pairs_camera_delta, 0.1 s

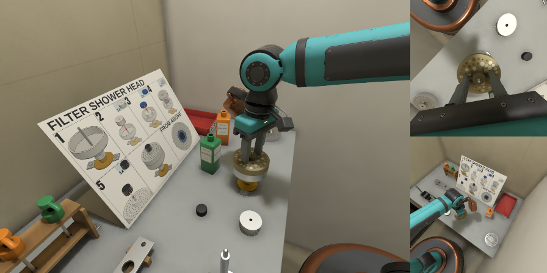R 125 46 540, 1 83 55, -77 36 -53, 44. Camera 458, -1 -83 -56

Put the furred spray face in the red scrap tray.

position x=+0 y=+0 z=+0 rotation rx=+0.0 ry=+0.0 rz=+0.0 grip=-40
